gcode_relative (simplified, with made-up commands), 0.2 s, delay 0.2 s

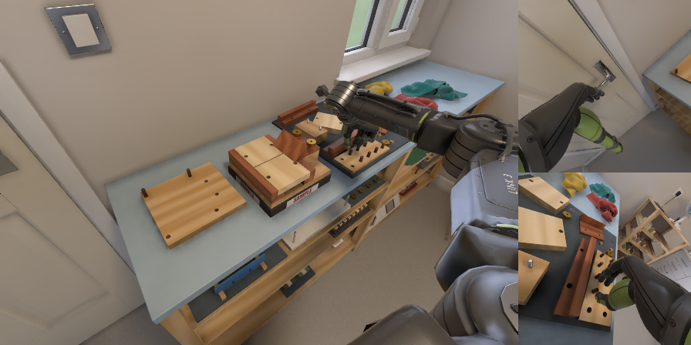R 505 -581 63, 0 -7 -100, 0 -100 7, 19, tips 15 30 125, 24 64 125, 6 64 125, -10 40 66, -22 39 60. L 480 327 318, 0 0 -100, -100 0 0, 96, tips 15 12 123, 21 -106 124, 4 -106 125, -13 -107 122, -28 -104 102. Base. Camera 96 -38 513, 65 -33 -69, -45 -89 0

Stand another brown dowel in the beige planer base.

T1 G91 G1 X-0.9 Y0.7 Z-2.3 A0.2 B0.5 C-0.5 S18.8
